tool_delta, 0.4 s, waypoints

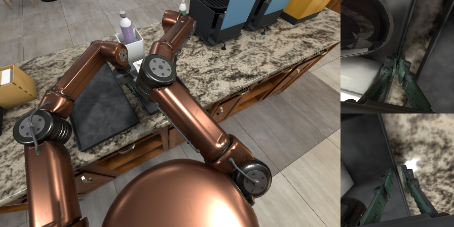R 8 596 639, 0 100 0, 85 0 53, 22. L -190 613 470, 8 100 5, -85 9 -52, 6. Camera 642, 0 88 48, 100 0 0

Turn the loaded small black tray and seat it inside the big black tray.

R499500499500500500478 L500499496504500500494
